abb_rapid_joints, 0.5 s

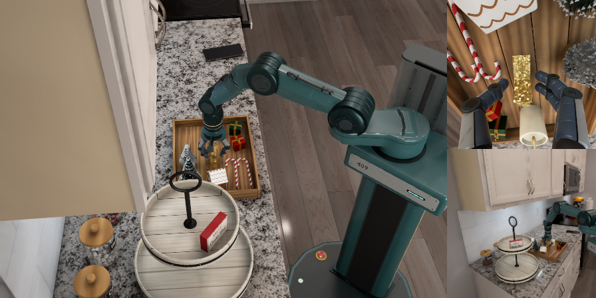R joints 54 20 71 71 0 38 -22, 246 -501 53, 0 0 -100, 60 -80 0, 36, tips 0 -25 122, 10 25 123, -10 25 123. Torso joints 890. Camera 1059 257 1280, -51 -45 -74, -65 76 -1
MoveAbsJ [54.4,20.4,70.8,71.3,-0.1,37.8,-21.9], vmax, fine, tool0;
g_MoveTo 35.6;
Set_thumb [0.0,-25.0,122.4];
Set_index [9.7,24.9,123.3];
Set_middle [-9.7,25.3,123.3];
Set_torso [890.3];

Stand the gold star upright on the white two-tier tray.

MoveAbsJ [54.5,20.3,71.3,70.8,-0.1,37.9,-21.8], vmax, fine, tool0;
g_MoveTo 17.5;
Set_thumb [0.0,-15.2,122.3];
Set_index [9.7,15.5,123.2];
Set_middle [-9.7,16.0,123.2];
